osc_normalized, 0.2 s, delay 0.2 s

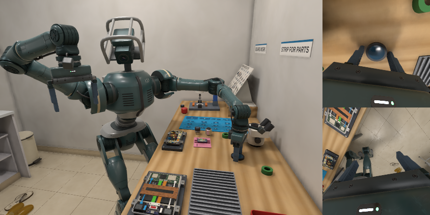R 336 -343 332, 0 0 -100, 0 -100 0, 110. L 560 253 12, 0 0 -100, 34 -94 0, 67. Base. Camera 977 -461 484, -78 55 -29, 59 81 -5

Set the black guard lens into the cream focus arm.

[0.000, 0.000, 0.000, 0.000, 0.000, 0.000, -1.00, 0.000, 0.000, 0.000, 0.000, 0.000, 0.000, 0.16, 0.000, 0.000, 0.000]
